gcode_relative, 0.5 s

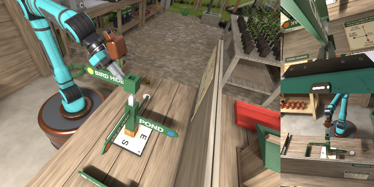R 661 24 378, 68 20 -70, -28 96 0, 8. Camera 1012 -281 712, -46 57 -68, 75 66 5

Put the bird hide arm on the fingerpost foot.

G91 G1 X0.3 Y0.0 Z-37.9 A-0.2 B0.5 C0.0 S0.0
